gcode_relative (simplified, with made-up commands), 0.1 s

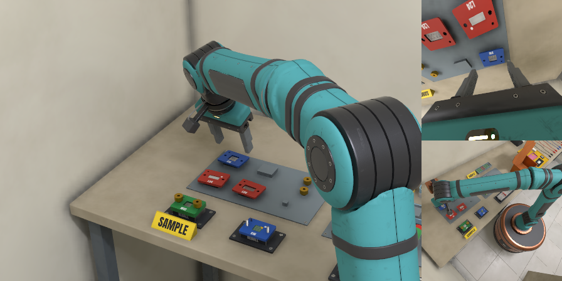R 835 18 63, 22 -27 -94, 77 64 0, 66. Camera -350 348 806, 83 -20 -51, -25 -97 -4

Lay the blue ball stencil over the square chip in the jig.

G91 G1 X0.1 Y-0.1 Z-3.3
